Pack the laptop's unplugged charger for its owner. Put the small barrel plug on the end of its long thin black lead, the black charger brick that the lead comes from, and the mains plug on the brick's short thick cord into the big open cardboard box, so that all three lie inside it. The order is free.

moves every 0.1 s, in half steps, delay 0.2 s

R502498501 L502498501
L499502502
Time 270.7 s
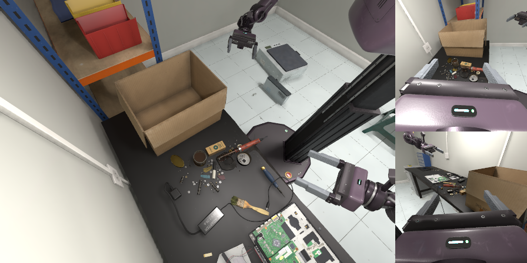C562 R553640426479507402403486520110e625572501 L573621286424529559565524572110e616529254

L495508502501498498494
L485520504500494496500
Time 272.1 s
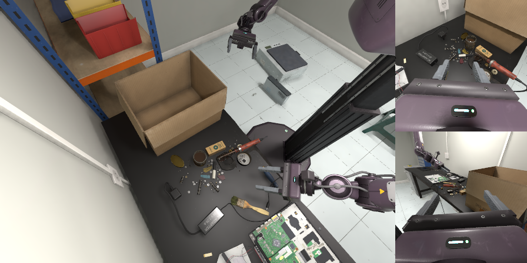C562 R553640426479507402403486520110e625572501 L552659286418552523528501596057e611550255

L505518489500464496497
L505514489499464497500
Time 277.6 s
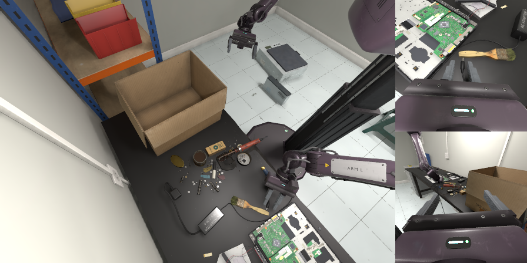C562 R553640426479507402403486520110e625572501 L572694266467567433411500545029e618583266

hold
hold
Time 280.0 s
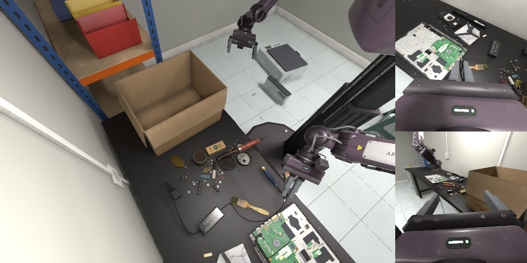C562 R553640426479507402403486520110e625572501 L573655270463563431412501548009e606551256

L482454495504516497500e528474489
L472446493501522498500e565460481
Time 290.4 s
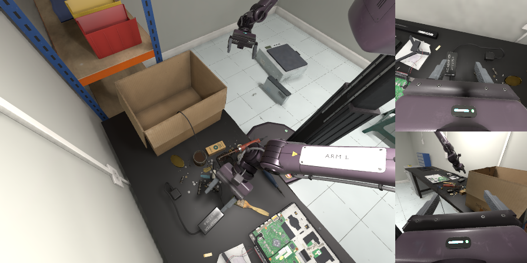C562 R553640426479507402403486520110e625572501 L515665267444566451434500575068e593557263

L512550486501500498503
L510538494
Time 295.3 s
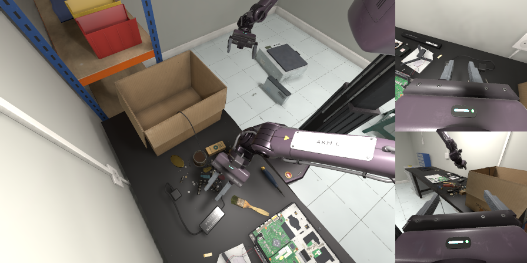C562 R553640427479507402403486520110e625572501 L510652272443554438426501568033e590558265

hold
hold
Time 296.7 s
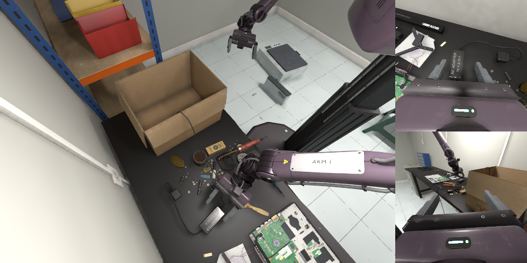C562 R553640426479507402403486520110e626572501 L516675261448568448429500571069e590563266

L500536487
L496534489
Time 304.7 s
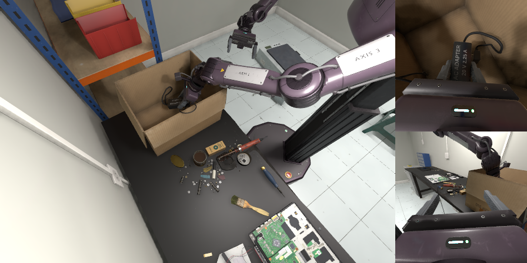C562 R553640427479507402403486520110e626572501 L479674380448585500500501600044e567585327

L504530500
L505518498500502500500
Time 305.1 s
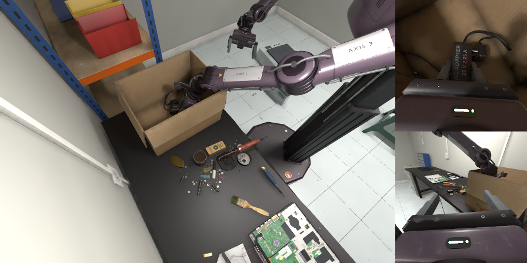C562 R553640427479507402403486520110e626572501 L479685381450587501503500600044e568586340

hold
hold
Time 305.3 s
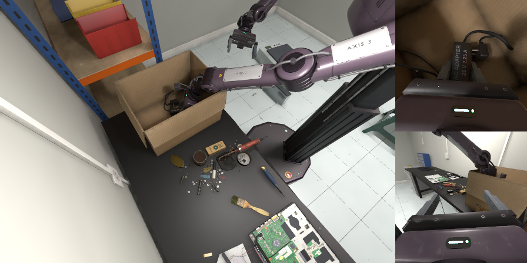C562 R553640427479507402403486520110e626572501 L479686380450587501503500600044e569586340

hold
L504496497500500500517
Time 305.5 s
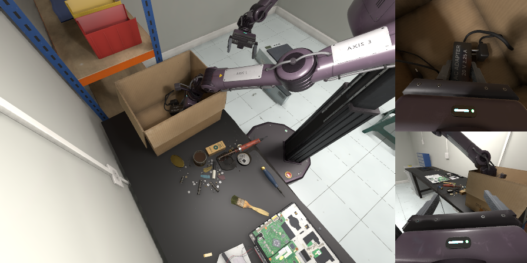C562 R553640427479507402403486520110e626572501 L479686380450587501503500600044e569586341

hold
hold
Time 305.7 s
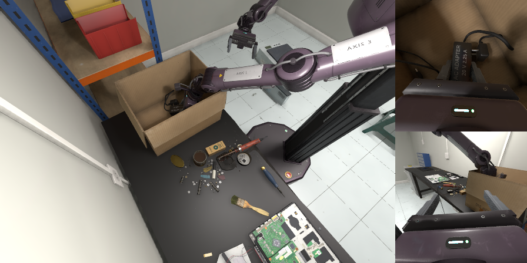C562 R553640427479507402403486520110e626572501 L479686380450587501503500600044e569586340

hold
hold
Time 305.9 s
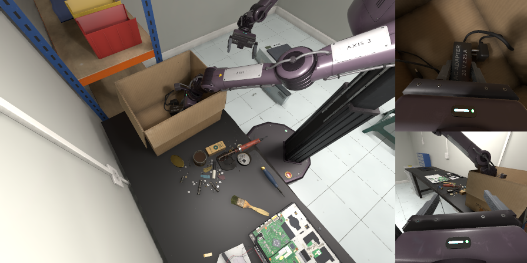C562 R553640427479507402403486520110e626572501 L479686381450587501503500600044e569586342

hold
L505492494
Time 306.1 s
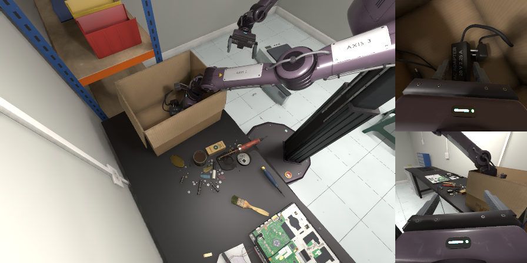C562 R553640427479507402403486520110e626572501 L479686381450587502503500600062e569586342

L504484496
L506468496
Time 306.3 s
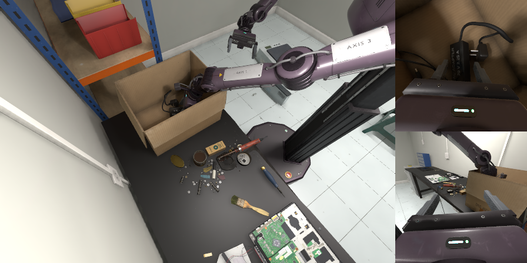C562 R553640427479507402403486520110e626572501 L479686381450587501503500600061e569586342

L506450496
L502430496501500503500
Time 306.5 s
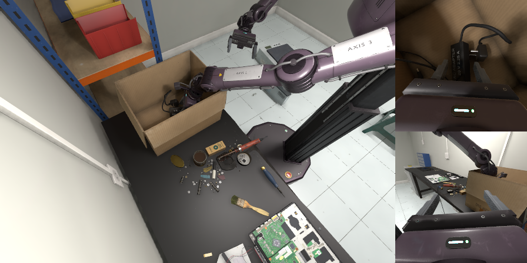C562 R553640427479507402403486520110e626572501 L479684381450587501504500600061e568586339

L498412499501500507500e491492442
L497398501500500513500
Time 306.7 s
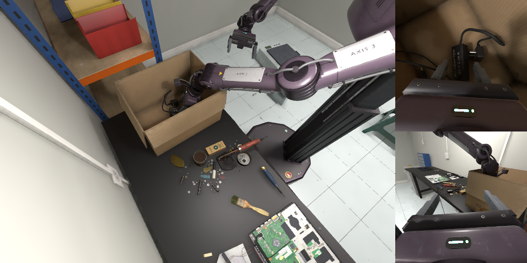C562 R553640427479507402403486520110e626572501 L479675381449586502503500600061e566585329

L495392502501500516500
L495388502502500519500
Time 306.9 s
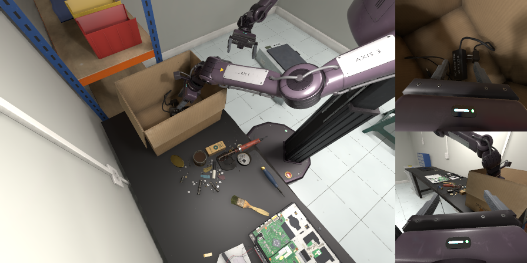C562 R553640427479507402403486520110e626572501 L479665381445584502503500600061e566584321

L500390500502500519500
L508390497500500518500
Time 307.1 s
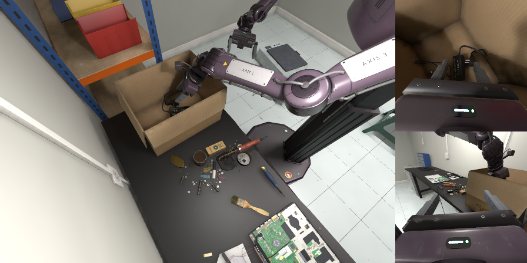C562 R553640427479507402403486520110e626572501 L478652381439580502503500600061e565582315

L520392492500502518500
L538400488501510516500
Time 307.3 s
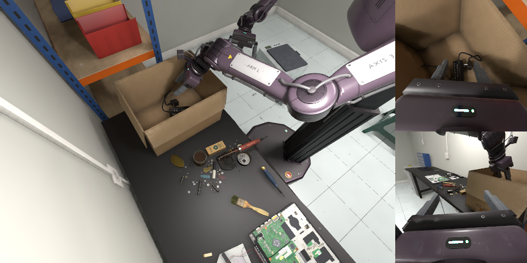C562 R553640427479507402403486520110e626572501 L478640381434575502504500600061e565580310

L554410482503520513500
L565422477503526508500
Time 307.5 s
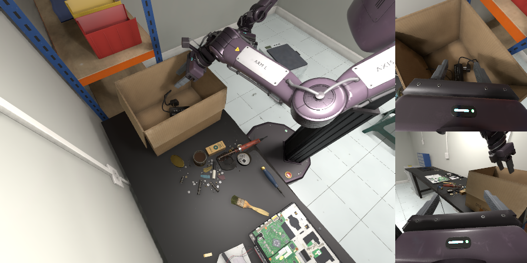C562 R553640427479507402403486520110e626572501 L481631380430572504505500600061e565579307

L573434474502528505500
L570446477502524505500
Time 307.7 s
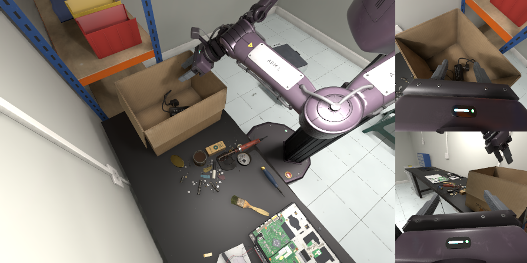C562 R553640427479507402403486520110e626572501 L487622378428568510514500599061e568577299

L559460481500520504500
L545474487499516502500
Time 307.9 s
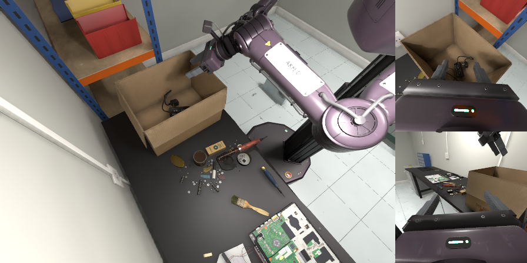C562 R553640427479507402403486520110e626572501 L495614376427566518524500597061e571574290

L529484492500510500500
L515492496
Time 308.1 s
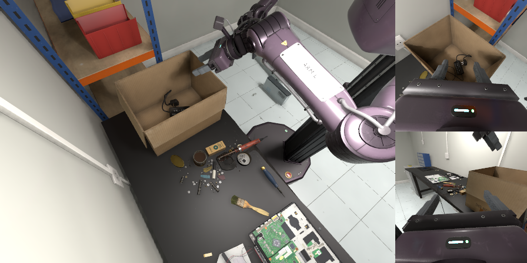C562 R553640426479507402403486520110e626572501 L501611374428565523531500595061e574571283

L505496498500502500500
hold
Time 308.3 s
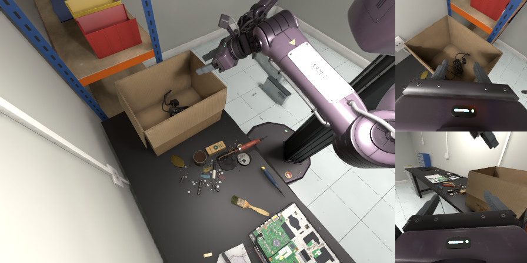C562 R553640427479507402403486520110e626572501 L504609373428565525534500594061e576570281

L503498499
hold
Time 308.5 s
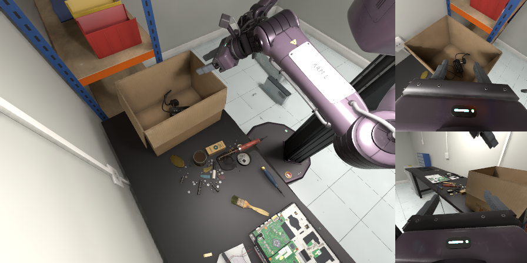C562 R553640427479507402403486520110e626572501 L504609373429565526534500594061e576570280

hold
hold
L504498497
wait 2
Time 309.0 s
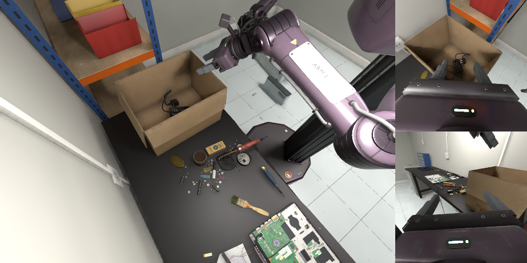C562 R553640427479507402403486520110e626572501 L504609373429565526534500594061e576570280

hold
hold
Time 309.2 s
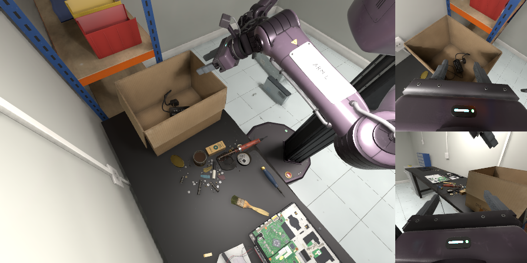C562 R553640427479507402403486520110e626572501 L504609373429565526534500594061e577570280

hold
hold
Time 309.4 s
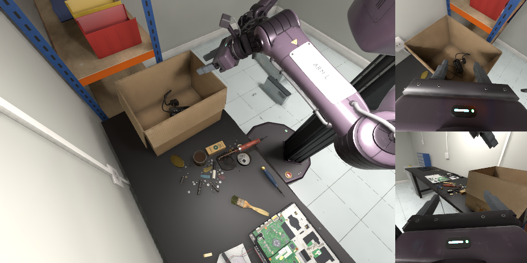C562 R553640427479507402403486520110e626572501 L504609373429565526534500594061e577570280

hold
hold
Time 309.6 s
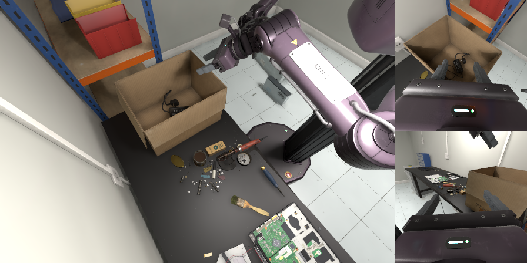C562 R553640427479507402403486520110e626572501 L504609373429565526534500594061e577570280

hold
hold
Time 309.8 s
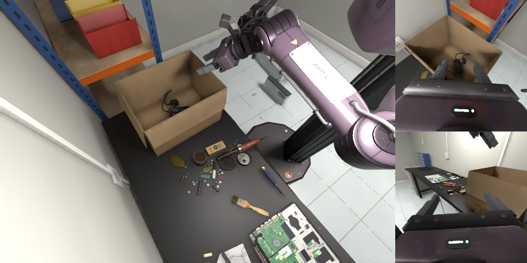C562 R553640427479507402403486520110e626572501 L504609373429565526534500594061e577570280

done
